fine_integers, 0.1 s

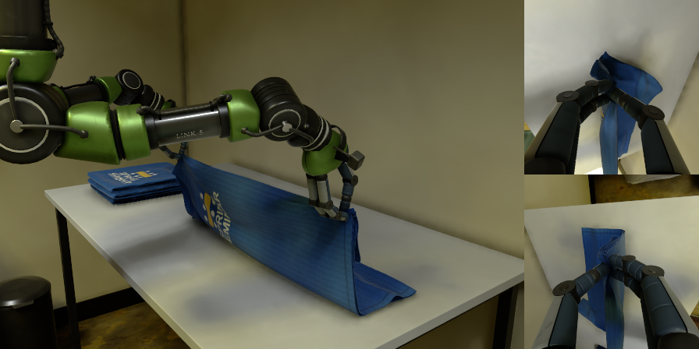R 516 -311 209, 33 0 -94, -94 -10 -33, 0, tips 0 -10 145, 12 5 146, -12 6 146. L 496 329 209, 33 -1 -94, 94 -7 33, 0, tips 0 5 145, 12 -8 147, -12 -10 146. Base. Camera -39 -904 475, 53 81 -24, 83 -55 -1
51553,-31072,20940,-21515,19385,-3672,0,0,-1034,14461,1151,469,14592,-1152,626,14632,49554,32878,20938,21101,19712,3511,0,0,503,14536,1151,-814,14668,-1152,-958,14601,0,0,0

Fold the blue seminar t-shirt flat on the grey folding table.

48698,-31076,17461,-21890,19721,-3023,0,0,1630,12887,1152,-1640,13433,-1152,-1578,13464,46787,32825,17461,21486,20050,2995,1,0,-2362,12658,1152,1515,13427,-1151,1135,13596,0,0,0
